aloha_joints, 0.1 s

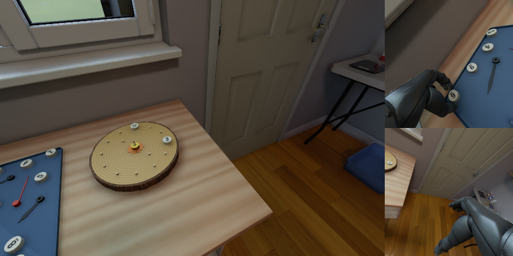R joints 169 81 -89 114 -72 115 -142, 299 -377 362, 1 0 -100, 100 0 1, 96, tips 15 -12 123, 21 106 124, 4 106 125, -13 107 122, -28 104 102. L joints 90 91 -83 57 114 -55 -37, 428 729 31, 0 0 -100, -100 -8 0, 38, tips 15 -21 125, 23 -73 126, 6 -73 125, -10 -41 66, -22 -39 60. Torso joints 159. Base. Head 3 29. Camera 184 6 465, 76 4 -65, 5 -100 -1
[1.577, 1.583, -1.454, 0.993, 1.985, -0.960, -0.644, 0.39, 0.015, -0.021, 0.125, 0.023, -0.073, 0.126, 0.006, -0.073, 0.125, -0.010, -0.041, 0.066, -0.022, -0.039, 0.060, 2.950, 1.412, -1.562, 1.995, -1.256, 2.011, -2.485, 1.00, 0.015, -0.012, 0.123, 0.021, 0.106, 0.124, 0.004, 0.106, 0.125, -0.013, 0.107, 0.122, -0.028, 0.104, 0.102, 0.159, 0.000, 0.000, 0.000, 0.052, 0.510]

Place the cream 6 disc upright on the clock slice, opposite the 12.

[1.568, 1.585, -1.461, 0.997, 1.997, -0.947, -0.648, 0.28, 0.015, -0.028, 0.125, 0.023, -0.067, 0.126, 0.006, -0.068, 0.125, -0.010, -0.041, 0.066, -0.021, -0.039, 0.060, 2.950, 1.412, -1.562, 1.995, -1.256, 2.011, -2.485, 1.00, 0.015, -0.012, 0.123, 0.021, 0.106, 0.124, 0.004, 0.106, 0.125, -0.013, 0.107, 0.122, -0.028, 0.104, 0.102, 0.159, 0.000, 0.000, 0.000, 0.053, 0.509]
